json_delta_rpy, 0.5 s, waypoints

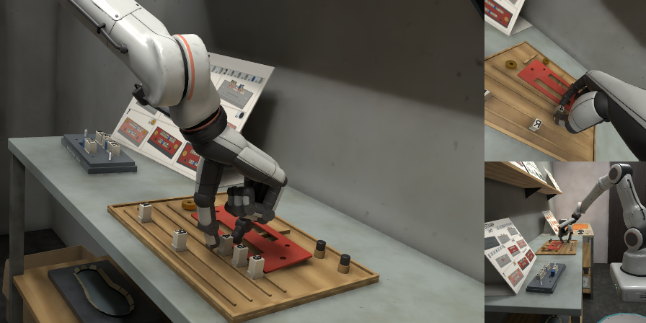R 491 -404 43, 0 0 -100, 100 1 0, 8, tips 30 44 177, 30 90 178, 7 58 91, -14 53 83, -30 53 77. Base. Camera 15 -1037 388, 58 76 -27, 81 -58 12

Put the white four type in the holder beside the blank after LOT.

{"arm": {"position": {"x": 0.4, "y": 0.3, "z": 0.1}, "grip": 0.00, "thumb": {"thumb_x": -0.8, "thumb_y": 6.8, "thumb_z": 0.2}, "index": {"index_x": -0.9, "index_y": -9.7, "index_z": -0.6}, "middle": {"middle_x": 0.0, "middle_y": 0.1, "middle_z": 0.0}, "ring": {"ring_x": 0.0, "ring_y": 0.1, "ring_z": -0.2}, "little": {"little_x": 0.9, "little_y": -0.1, "little_z": 0.8}}}
